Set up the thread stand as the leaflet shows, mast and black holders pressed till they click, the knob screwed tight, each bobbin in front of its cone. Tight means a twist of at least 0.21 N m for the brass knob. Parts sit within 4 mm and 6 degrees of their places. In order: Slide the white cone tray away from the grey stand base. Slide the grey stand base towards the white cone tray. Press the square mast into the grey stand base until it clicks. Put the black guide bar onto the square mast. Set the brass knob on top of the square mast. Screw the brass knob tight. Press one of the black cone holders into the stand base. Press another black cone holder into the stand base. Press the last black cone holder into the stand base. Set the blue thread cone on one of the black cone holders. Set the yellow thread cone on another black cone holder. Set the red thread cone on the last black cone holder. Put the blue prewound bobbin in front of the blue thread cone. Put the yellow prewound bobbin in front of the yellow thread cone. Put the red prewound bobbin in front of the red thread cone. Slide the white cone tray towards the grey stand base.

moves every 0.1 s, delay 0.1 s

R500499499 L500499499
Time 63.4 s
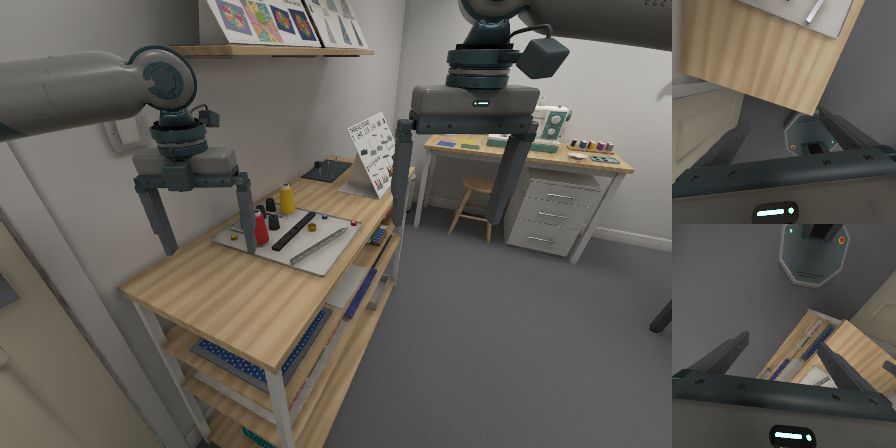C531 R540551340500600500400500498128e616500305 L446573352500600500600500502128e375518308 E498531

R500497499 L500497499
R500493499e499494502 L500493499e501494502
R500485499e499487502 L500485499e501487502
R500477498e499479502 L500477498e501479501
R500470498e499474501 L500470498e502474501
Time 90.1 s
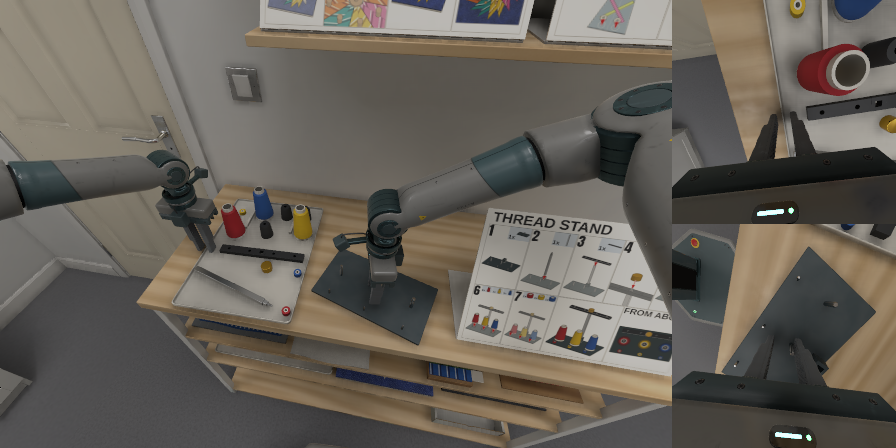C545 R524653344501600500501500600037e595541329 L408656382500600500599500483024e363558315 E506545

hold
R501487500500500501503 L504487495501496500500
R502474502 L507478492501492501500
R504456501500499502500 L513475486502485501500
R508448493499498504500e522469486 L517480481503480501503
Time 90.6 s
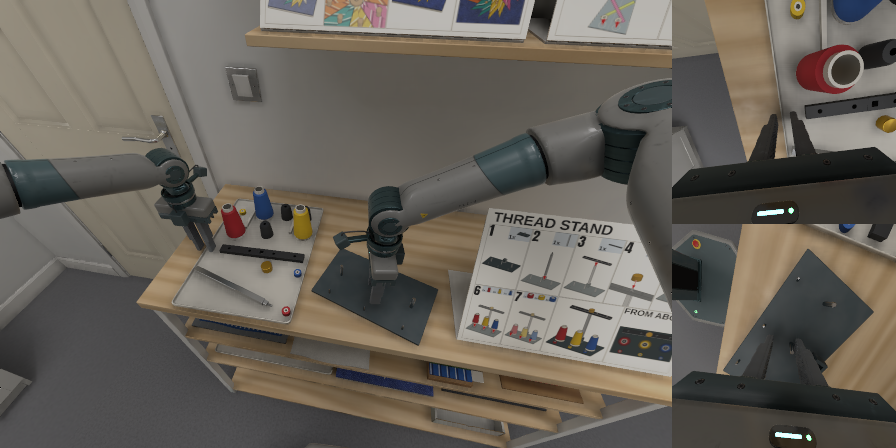C545 R524650344500600500501500600040e596539329 L409653381500600500599500486024e363557314 E506545

R519455480498496509500 L520488477503477502500e497493497
R529468468497494515503 L522491476503475502500e499495499
R538480459496493519500 L522494476503475502500e501495502
R542486456496492521500 L523495476503475502500
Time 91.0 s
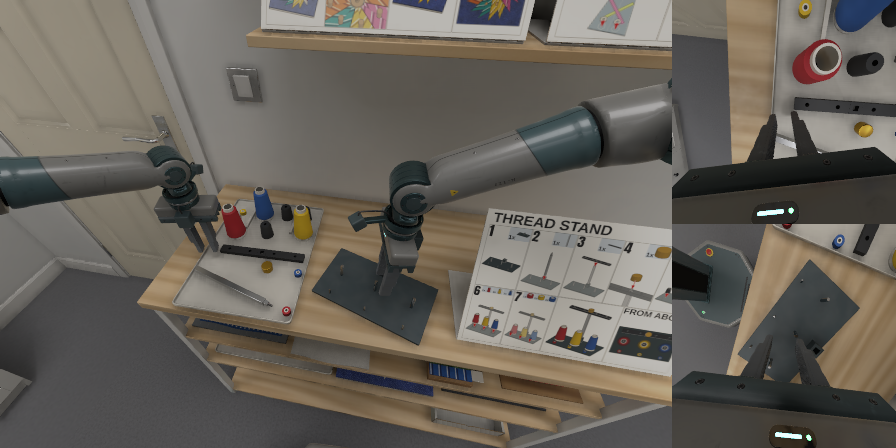C545 R529637340492600499497501600043e608532323 L415649375498600503599502510027e361555313 E506545

R542488454496492522500 L522495475503475501500
R541488453496491522503 L521494476503474501500
R541488453496491522500e574527423 L520495475503474501500
R542488453496491522500 L521495475503474502500
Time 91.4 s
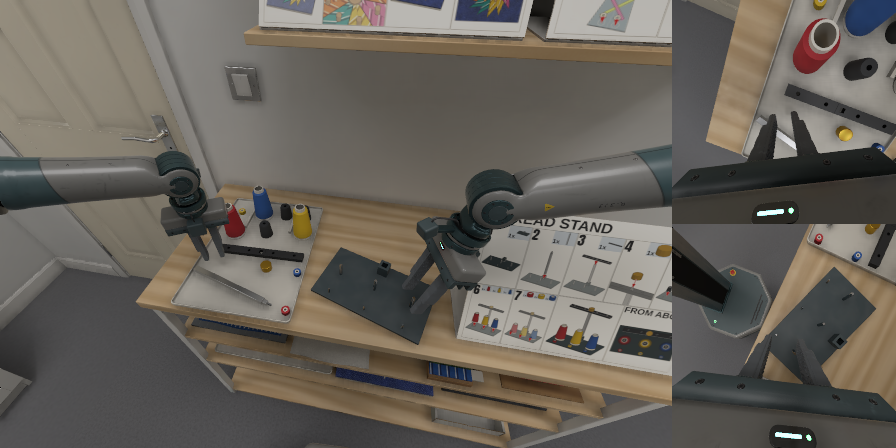C545 R541631326469595493487503599046e636537303 L421646368494600506593503537027e360553313 E506545

R542488453495492522500 L522495475503475502500
R543488453495491522503 L522496475503475502503
R542487454495491521500 L521495476504475502500
R541486455496491521500 L520495475504474501500
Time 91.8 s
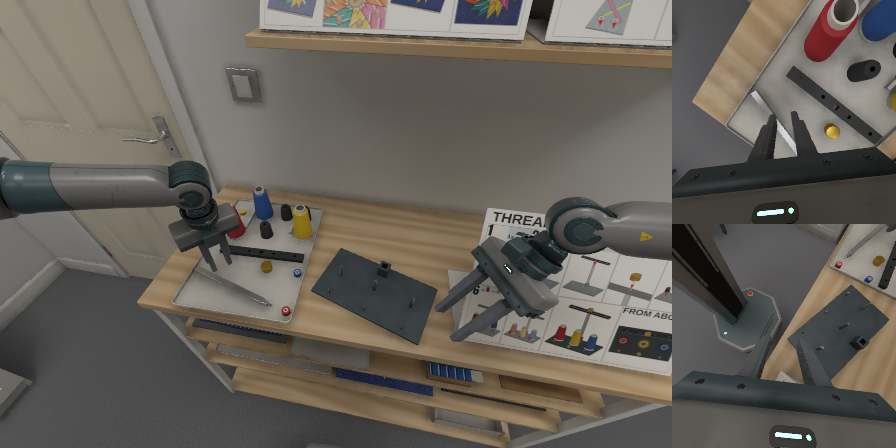C545 R555629311448584485477504597049e657547275 L428646360490599508578503562030e363554316 E506545

R538487458496492520500 L520495475503474501500
R533488463497493518500 L520496476503475501500
R525490471498495513500 L517497479502479501500
R517493480498496509500 L513498484502484501500
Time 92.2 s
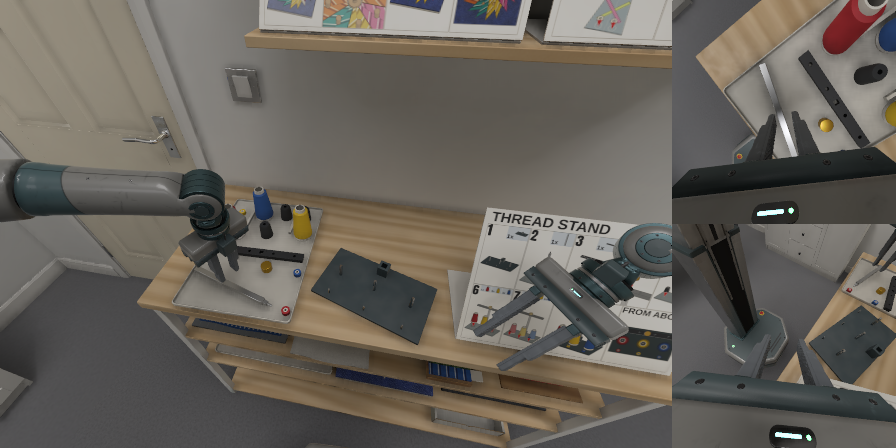C545 R567625298433570476468501595049e665554251 L434645353487599508557501582030e366555319 E506545

R509496488 L507500490501490501500
R504498494499498502500 L503503494
L501505498
L500505498
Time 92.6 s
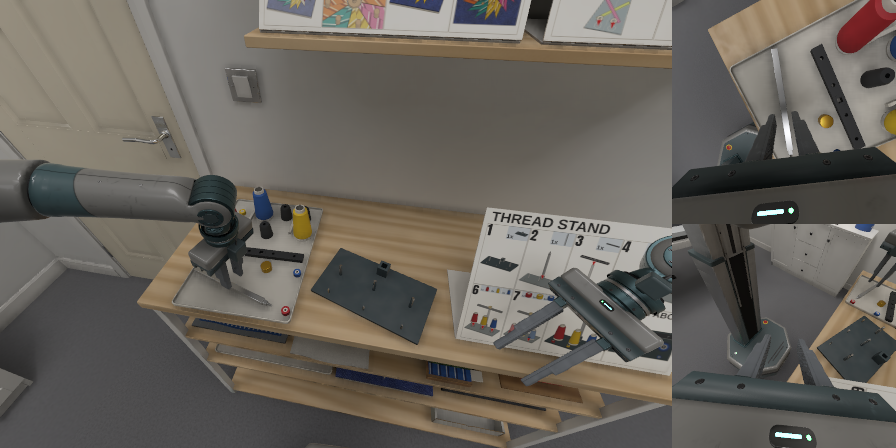C545 R572623293428564473465500594049e666555244 L437644349484598508545500589030e369557322 E506545

L499503499
hold
hold
hold
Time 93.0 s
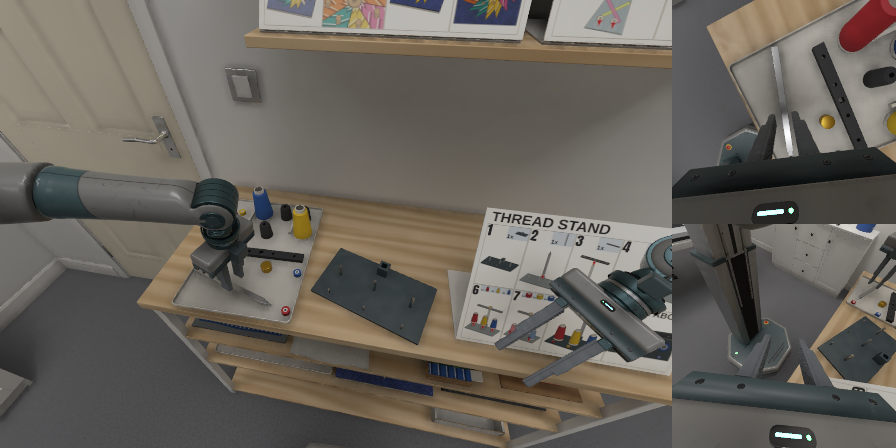C545 R572623293428564473465500594049e666555243 L438646348484598508545500589030e369557322 E506545

hold
hold
L499500499
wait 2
L497508500
L496516501e502507501
L496522501e502510501
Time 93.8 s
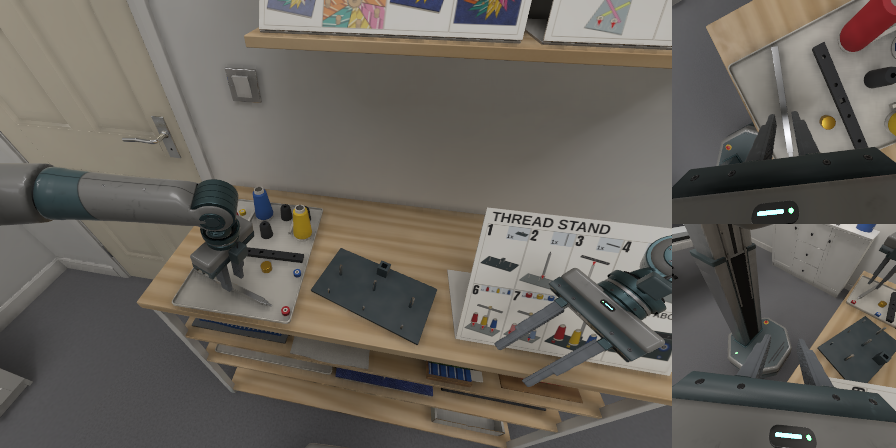C545 R572623293428564473465500594049e666555244 L437647349484598508545500589030e369558322 E506545

L497523501e503509502
L499519500
L499514499
hold
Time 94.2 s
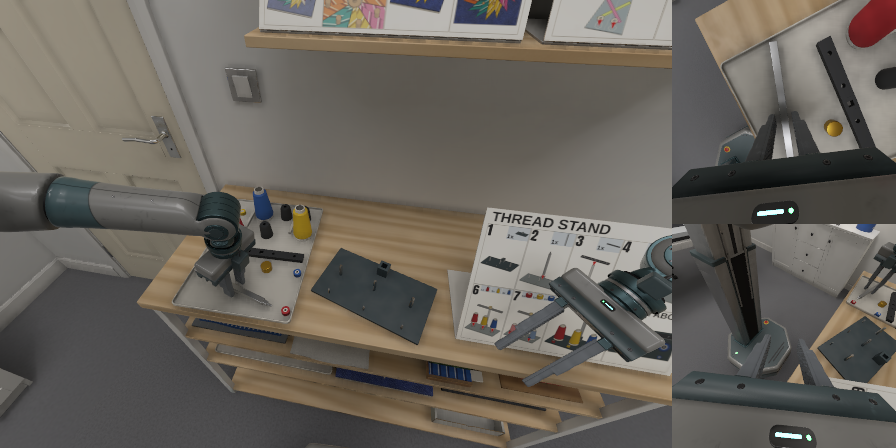C545 R572623293428564473465500594049e666555243 L436654349484598507545501589030e370560322 E506545

hold
hold
L500500499500499499470
hold
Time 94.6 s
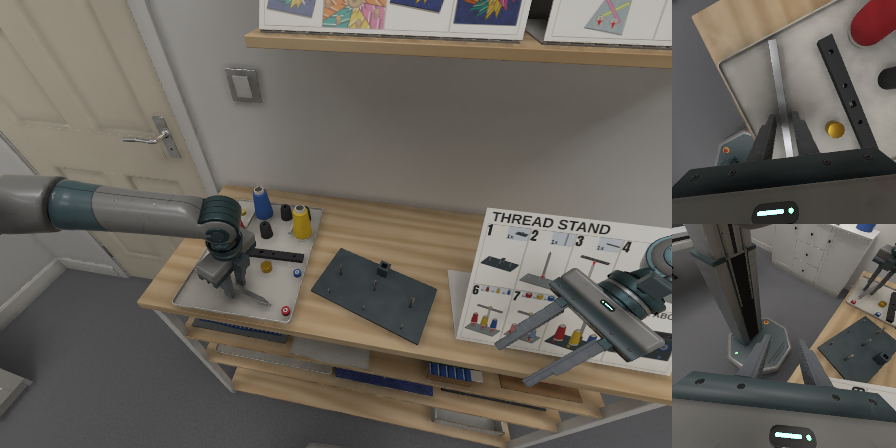C545 R572623293428564473465500594049e666555244 L436656349484598508545500589027e370562322 E506545

hold
L499500499500500500500
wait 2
L502485499500500499500
L507471500499500497500
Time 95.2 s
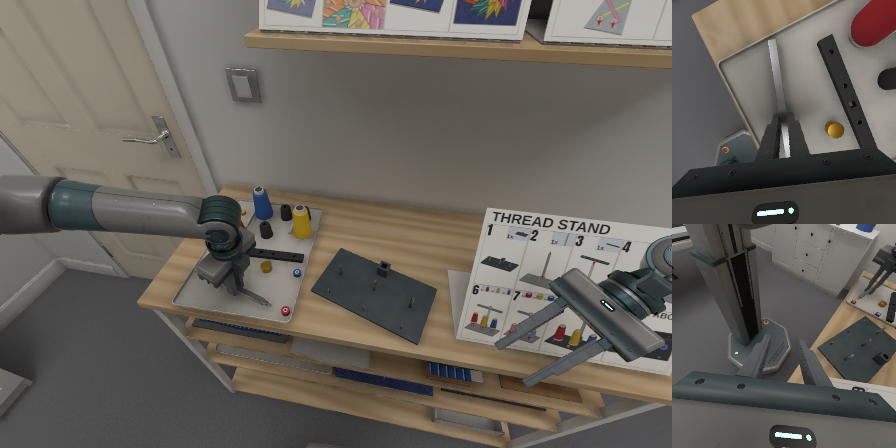C545 R572623293428564473465500594049e666555244 L436656349484598508544500590013e370562322 E506545

L521458502496500491500
L536454503493500486500
L549459504490501482500e506485507
Re500498503 L556465506489501479500e510490510
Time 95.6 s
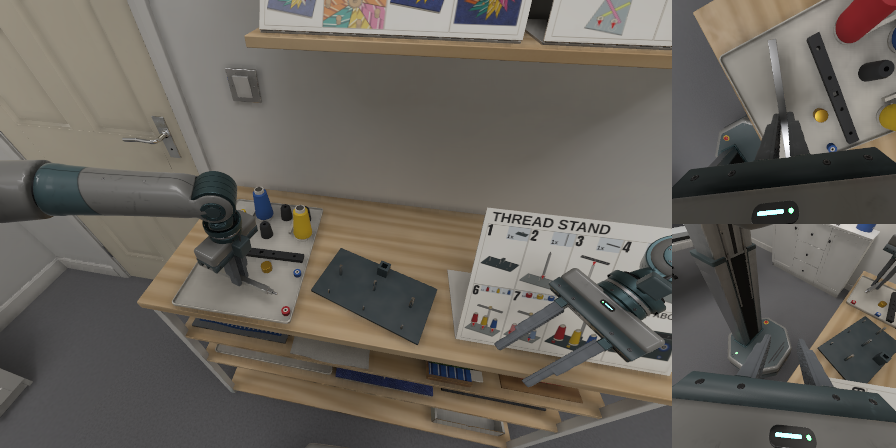C545 R572623293428564473465500593049e666555244 L444644350494600503544500590013e369557322 E506545

L558471506488501478500
L558472506488501477500
R499499499 L558473505489501477500
L558473506489500476500
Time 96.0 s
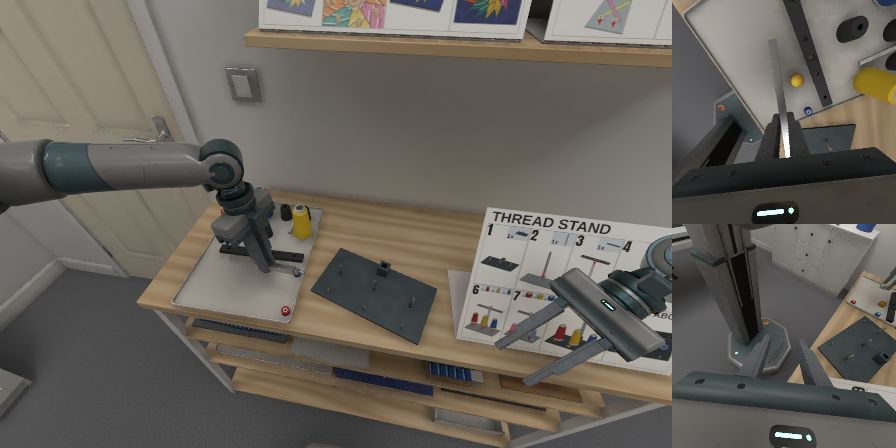C545 R572623293428564473465500594049e666554244 L460635351514599491545502589013e373555325 E506545

L559473506489500476500
L559472506488500477500
L558472506488500477500
L558471506488500477500e523518514
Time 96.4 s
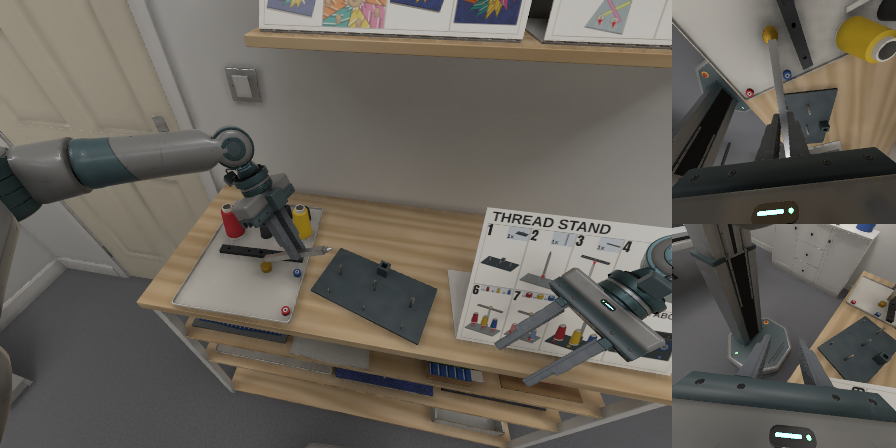C545 R572623293428564473465500594049e666554244 L481626354541588477546502589013e378559329 E506545

L557471506489500477500
L556470506489500477500
L556470506489500477500
L556470507488500476500
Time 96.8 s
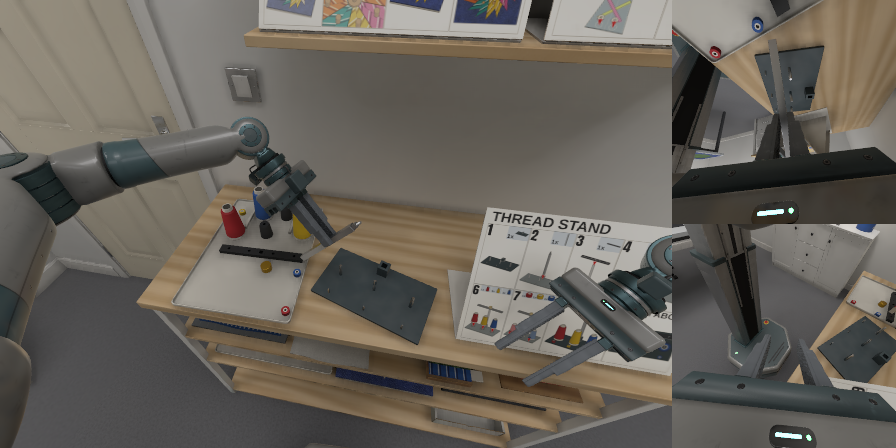C545 R572623293428564473465500594049e666554244 L500617356561571466547502588013e385565333 E506545

L555470507488500476500
L554471507488500477500
L551475506489500477500
L547483506489500478500e539538506
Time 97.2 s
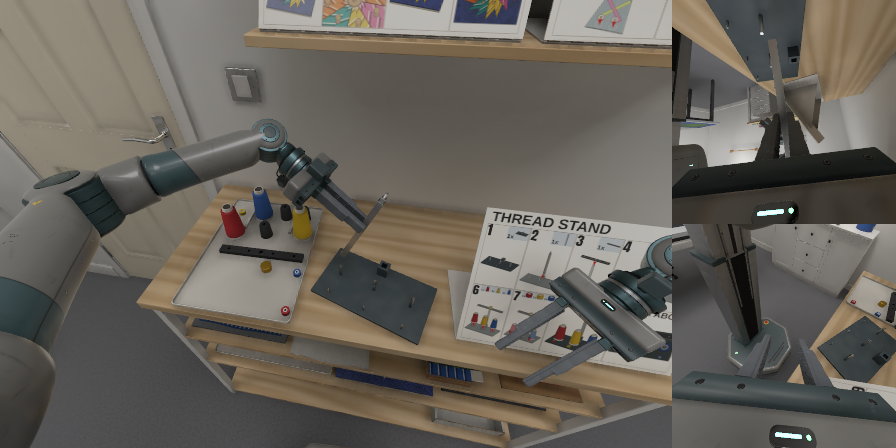C545 R572623292428564473465500594049e666554243 L516608358575551458548502588013e396575337 E506545

L538498504489500479500e536544500
L529512503490500481500e532546495
L517519501493500485500e523540492
L508518500495499490500
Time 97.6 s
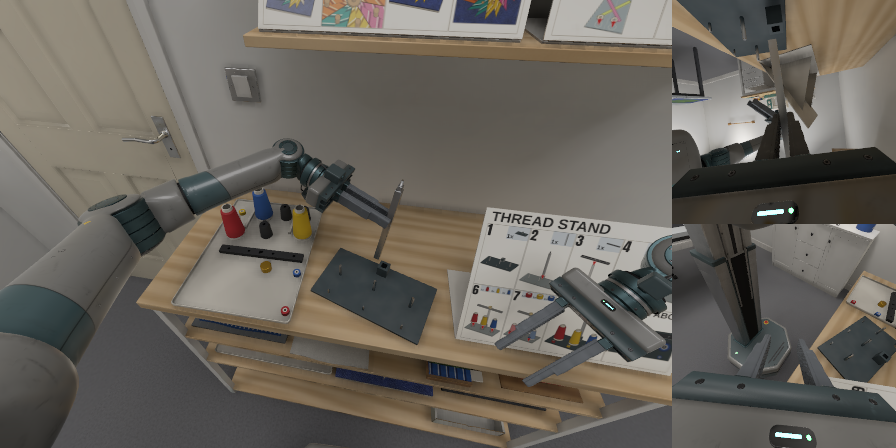C545 R572623292428564473465500594049e666554243 L530607360584525452549501587013e407588338 E506545

L502511499
L499505499
L499501499500500499500
hold
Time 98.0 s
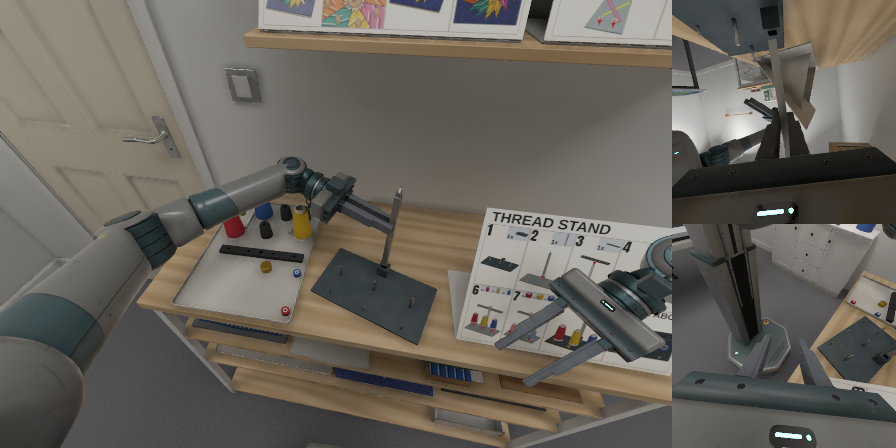C545 R572623292428564473465500594049e666554243 L532611360586518452548501588013e410596336 E506545

L499499499
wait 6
L499504499
L499509500
L499511500
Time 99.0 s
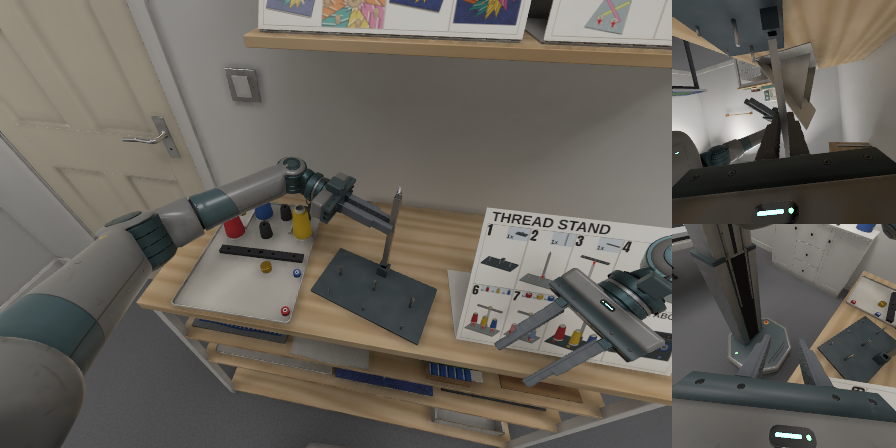C545 R572623292428564473465500594049e666554243 L532612360586518452549500587013e410596335 E506545

L499509500
L499505499
hold
hold
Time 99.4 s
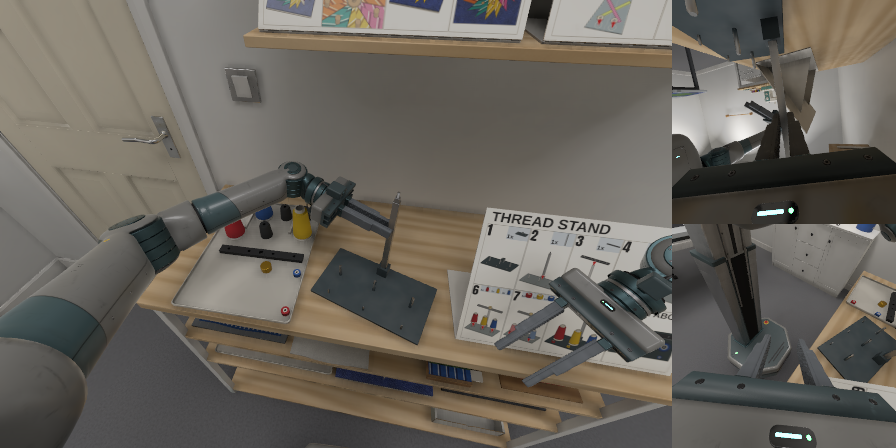C545 R572623292428564473465500594049e666554243 L532615361586518452549500587013e411598335 E506545

hold
L499506499
L499512499
L499517499
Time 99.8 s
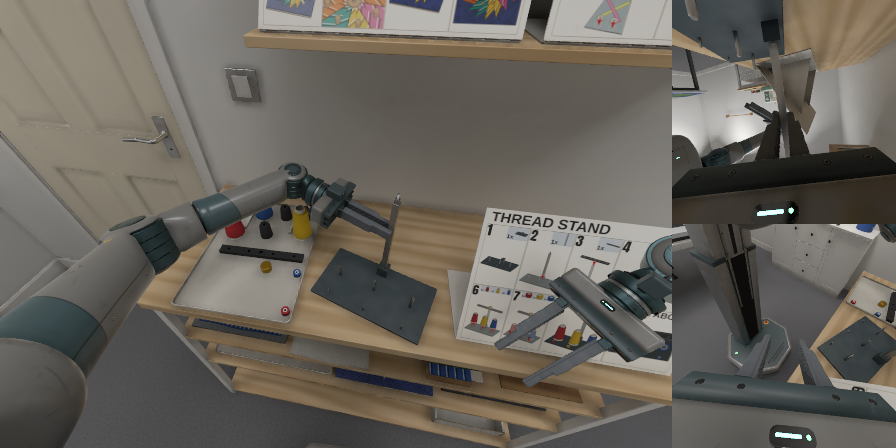C545 R572623292428564473465500594049e666554244 L532616361586518452549500587013e411598335 E506545

L499517499
L499515499
L499512498
L499509498
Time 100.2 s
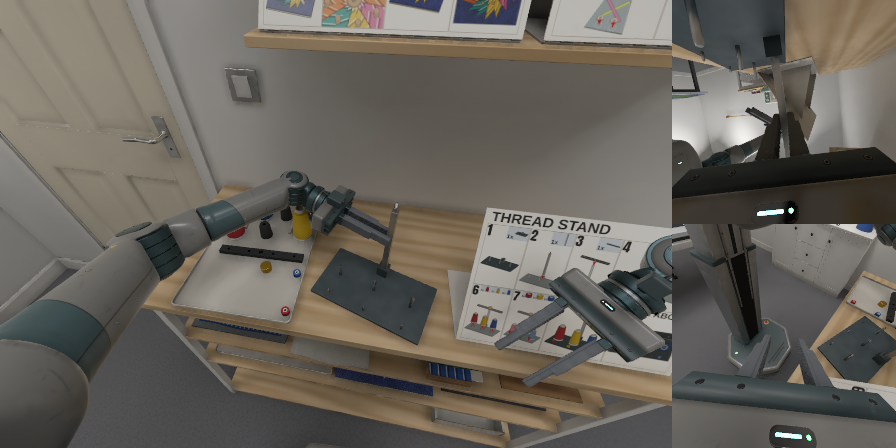C545 R572623292428564473465500594049e666554243 L532622361586517452549500587013e412601334 E506545

L500511498
hold
hold
hold
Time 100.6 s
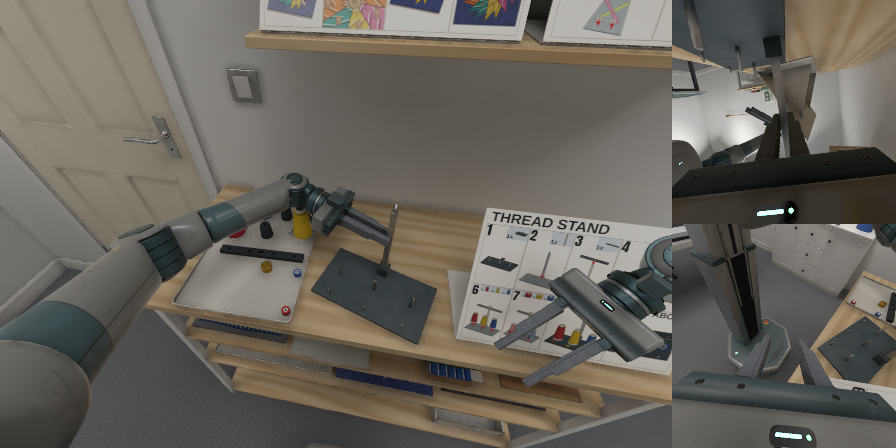C545 R572623293428564473465500594049e666554244 L532622361586516452549500587013e414602334 E506545

L499506499
L499501499
L498499499
L498497499
L498496499
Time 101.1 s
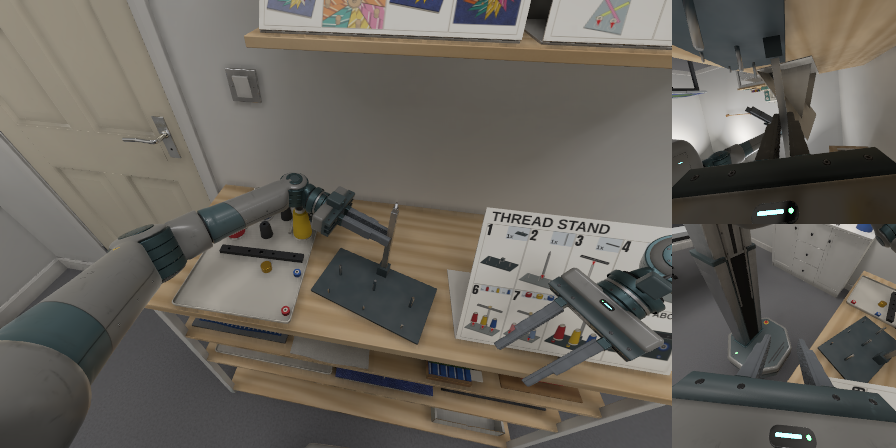C545 R572623293428564473465500594049e666554244 L532622361586516452549500587013e413602334 E506545

hold
hold
L499498499
L499499499500501501523
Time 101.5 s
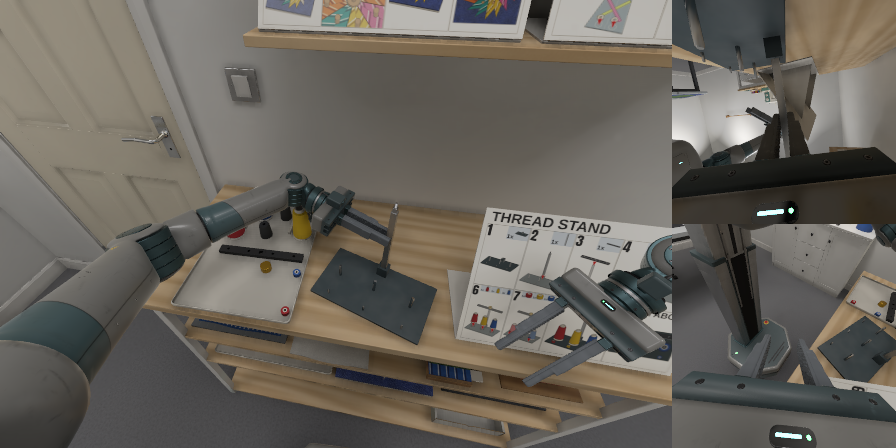C545 R572623292428564473465500594049e666554243 L531622360586517452549500587013e412602333 E506545

hold
hold
L499502499500500500500
hold
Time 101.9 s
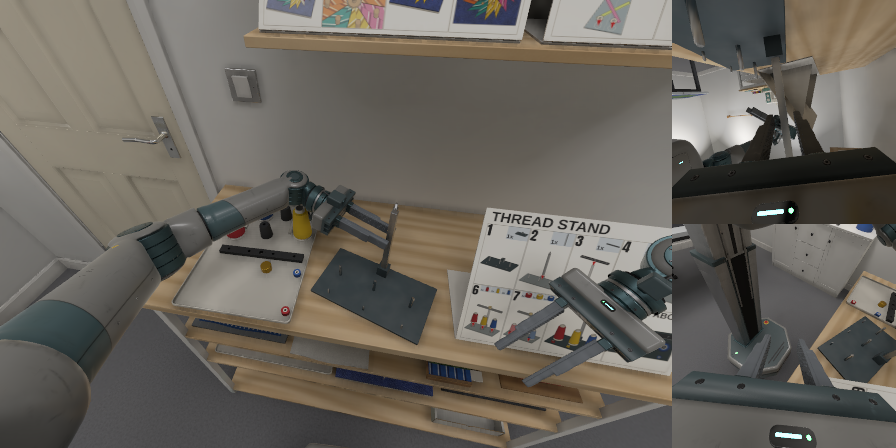C545 R572623293428564473465500594049e666554244 L532621361586518451549501587036e413601334 E506545

hold
hold
L486497505e495494502
L474496512501499502500
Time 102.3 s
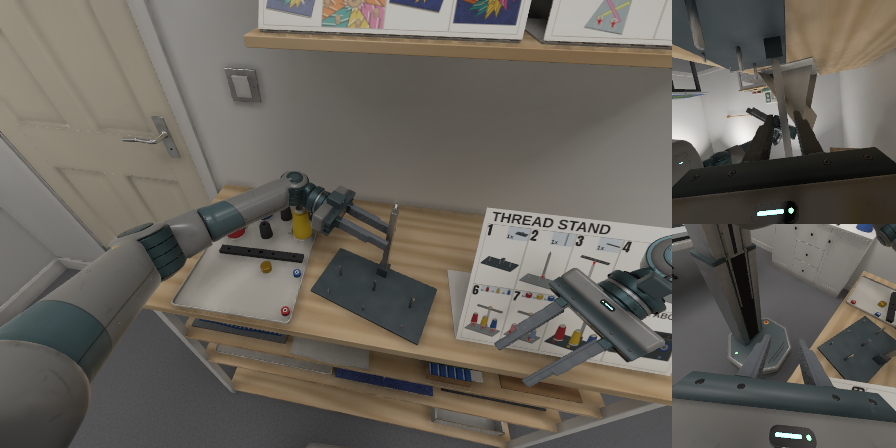C545 R572623292428564473465500594049e666554244 L532622361586518451549500587036e413602334 E506545

L462499515503498507500
L456505513505497513500
L454510510506496518500
L454514508507496521500
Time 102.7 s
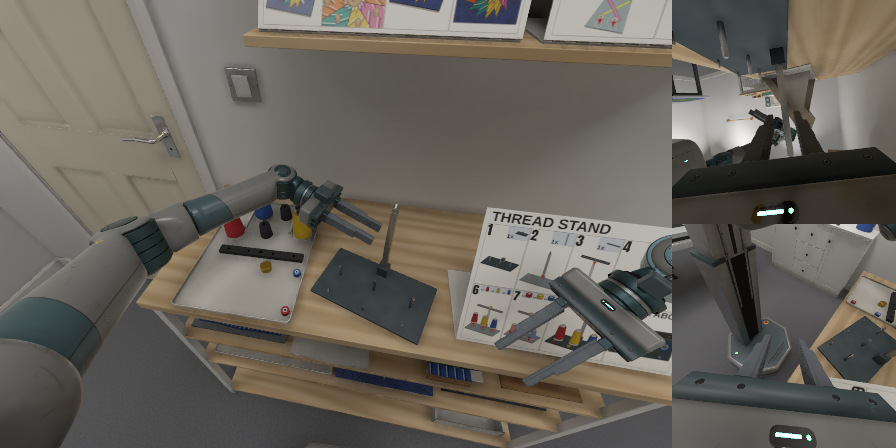C545 R572623292428564473465500594049e666554243 L522622365585524454548501588036e406597334 E506545

L455515507508495522500
L455516506508495523500e469463499
L455516506508495523500
L454515506508495523500
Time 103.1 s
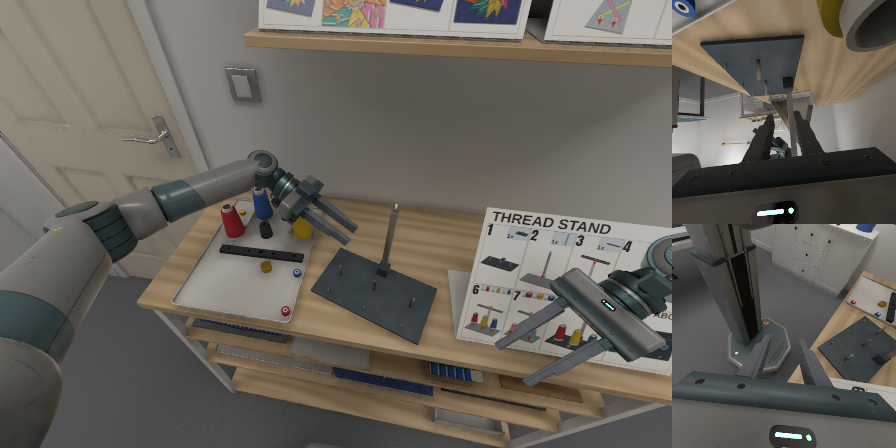C545 R572623292428564473465500594049e666554243 L508627367579547461542505591036e395587333 E506545

L453515507508495523500
L453515507508495524503
L453514507508495524500
L453514506508495524500
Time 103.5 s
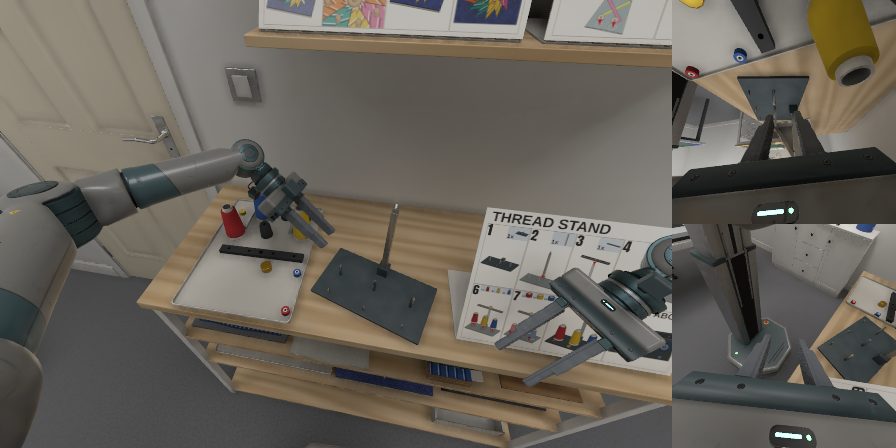C545 R572623293428564473465500594049e666554243 L493632370566569470535507593039e387576332 E506545

L452514507508495523500
L452513507508496523500e492474499
L451513507508495523500e493475499
L452512506508495524500e497475501
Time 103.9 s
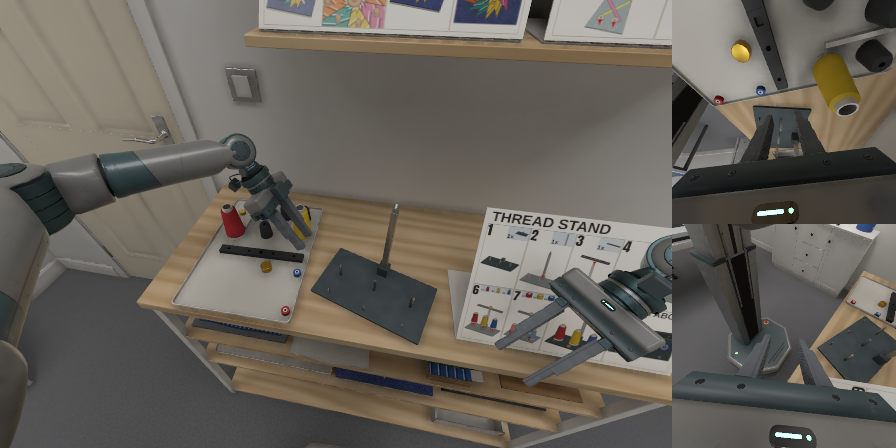C545 R572623293428564473465500594049e666554244 L478637372548586480528506596039e382567331 E506545

L451513506508495524500e498479501
L451511507508495524500e499481501
L451511507508495523500e501484502
L454510507508495522500
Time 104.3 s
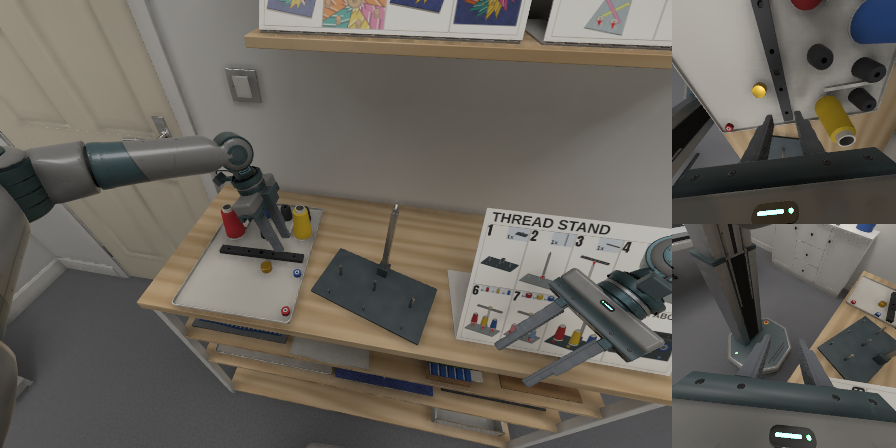C545 R572623293428564473465500594049e666554244 L463642375524597491521504598039e380560330 E506545

L461508505506496518500
L471505504505497514500
L482505501
L491506500
